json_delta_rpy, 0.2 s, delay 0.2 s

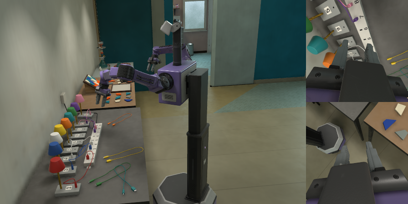R 526 -467 1117, 6 63 -77, 99 -16 -5, 40. L 497 351 1076, 23 17 -96, -97 4 -23, 40. Base. Camera -678 1748 1757, 44 -82 -36, -89 -46 -4

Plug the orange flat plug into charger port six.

{"left": {"position": {"x": 6.8, "y": -34.4, "z": -14.4}, "rotation": {"roll": 7.1, "pitch": -1.9, "yaw": 1.1}}}
